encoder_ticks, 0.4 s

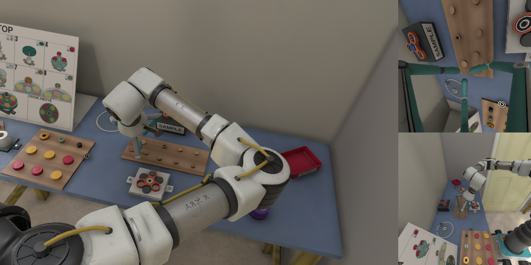R joints 87 44 -81 113 -118 79 105, 588 -78 843, 45 11 -89, -74 60 -30, 23, tips 0 -18 167, 16 9 168, -16 9 167. Torso joints 261. Base. Camera -39 -403 1573, 70 15 -70, 28 -96 8
3039,2549,1126,3335,703,2949,3246,23,0,-18,167,16,9,168,-16,9,167,261,0,0,2048

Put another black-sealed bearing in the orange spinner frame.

3053,2380,1128,3080,749,2937,3155,24,0,-19,167,16,9,168,-15,9,167,261,0,0,2048
